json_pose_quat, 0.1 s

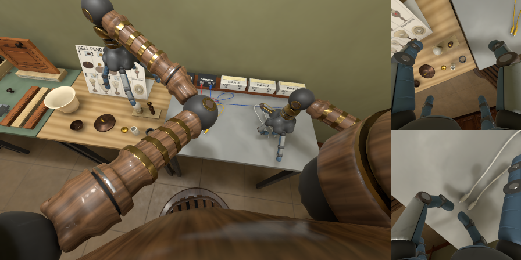R 401 -471 56, 0 0 -100, -15 -99 0, 19, tips 0 -19 163, 145 0 158, 0 20 163, -146 0 157. L 657 166 287, 0 0 -100, 0 -100 0, 195, tips 0 110 179, 110 0 179, 0 -110 179, -110 0 179. Base. Camera 99 -16 799, 47 -8 -88, -18 -98 0
{"right": {"position": [0.401, -0.471, 0.056], "rotation": [0.000, -0.997, 0.076, 0.001], "gripper": 0.019, "thumb": [0.000, -0.019, 0.163], "index": [0.145, 0.000, 0.158], "middle": [0.000, 0.020, 0.163], "ring": [-0.146, 0.000, 0.157]}, "left": {"position": [0.657, 0.166, 0.287], "rotation": [0.001, -1.000, 0.000, 0.001], "gripper": 0.195, "thumb": [0.000, 0.110, 0.179], "index": [0.110, 0.000, 0.179], "middle": [0.000, -0.110, 0.179], "ring": [-0.110, 0.000, 0.179]}, "base": [0.000, 0.000, 0.000]}

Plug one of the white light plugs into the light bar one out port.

{"right": {"position": [0.405, -0.479, 0.054], "rotation": [0.001, -0.997, 0.071, 0.001], "gripper": 0.018, "thumb": [0.000, -0.018, 0.162], "index": [0.146, 0.000, 0.158], "middle": [0.000, 0.019, 0.162]}, "left": {"position": [0.657, 0.165, 0.287]}}
